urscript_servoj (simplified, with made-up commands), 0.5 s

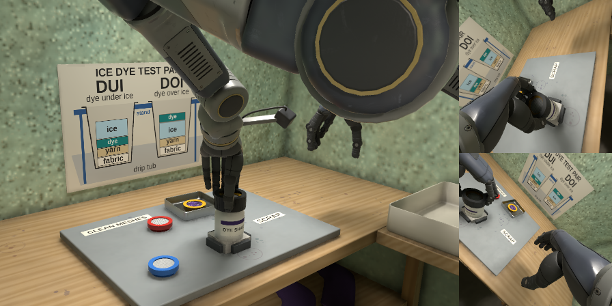R joints 72 59 -73 119 55 -83 20, 447 -242 177, 0 0 -100, 97 25 0, 80, tips 15 -1 124, 21 94 125, 4 94 125, -13 95 122, -27 95 107. L joints 21 108 -124 100 66 -25 56, 483 9 112, 0 1 -100, -73 68 0, 52, tips 15 -14 124, 21 -82 126, 4 -80 126, -12 -74 122, -28 -76 109. Torso joints 616. Base. Camera -96 501 398, 74 -62 -26, -64 -77 2
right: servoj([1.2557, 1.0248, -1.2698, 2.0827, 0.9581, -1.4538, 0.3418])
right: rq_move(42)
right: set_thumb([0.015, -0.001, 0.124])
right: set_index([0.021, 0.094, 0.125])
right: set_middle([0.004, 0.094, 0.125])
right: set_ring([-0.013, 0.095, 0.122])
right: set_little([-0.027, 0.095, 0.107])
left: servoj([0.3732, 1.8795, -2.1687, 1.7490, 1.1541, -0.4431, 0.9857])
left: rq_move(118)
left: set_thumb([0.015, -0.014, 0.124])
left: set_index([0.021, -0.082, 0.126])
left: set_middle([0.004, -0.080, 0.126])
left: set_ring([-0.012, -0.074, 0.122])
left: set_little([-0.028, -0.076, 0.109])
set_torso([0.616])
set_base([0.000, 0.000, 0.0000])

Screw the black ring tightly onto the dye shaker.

right: servoj([1.2542, 1.0268, -1.2675, 2.0821, 0.9601, -1.4551, 0.3423])
right: set_index([0.021, 0.095, 0.125])
right: set_ring([-0.012, 0.095, 0.122])
left: servoj([0.4947, 1.6994, -1.9852, 1.6085, 1.7957, -0.5136, -0.1580])
left: rq_move(158)
left: set_thumb([0.016, -0.033, 0.121])
left: set_index([0.020, -0.070, 0.125])
left: set_middle([0.004, -0.073, 0.124])
left: set_little([-0.027, -0.076, 0.109])
set_base([0.000, 0.000, 0.0002])
